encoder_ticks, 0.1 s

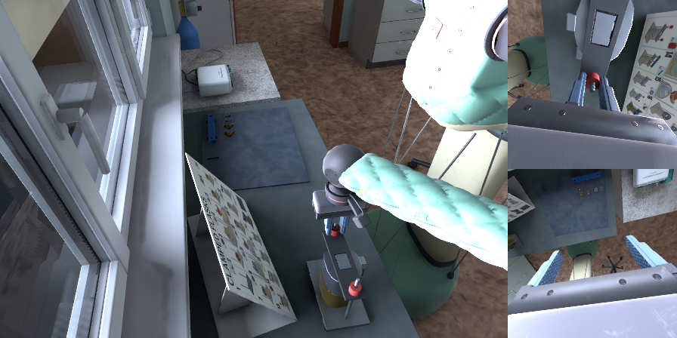R joints 100 60 -68 114 108 -115 59, 633 -333 610, 0 0 -100, 0 -100 0, 110. L joints 76 74 -93 131 77 -81 -35, 543 354 183, -2 0 -100, 100 -6 -2, 23. Torso joints 764. Camera 792 831 882, -9 -72 -69, -99 17 -4
3181,2736,1277,3346,3276,737,2715,110,2913,2889,994,3536,2926,1128,1645,23,764

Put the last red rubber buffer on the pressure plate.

3181,2736,1277,3346,3276,737,2715,110,2910,2887,993,3533,2931,1127,1643,0,764
